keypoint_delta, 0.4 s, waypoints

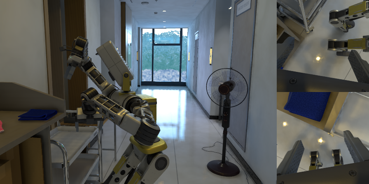R -397 109 1265, -36 91 -21, -50 0 87, 73. L -236 339 1051, -15 84 52, 96 1 27, 99. Base. Camera 1312, 0 15 99, 100 0 0

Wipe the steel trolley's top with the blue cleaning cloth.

R455567363442500536530500561 L500500500
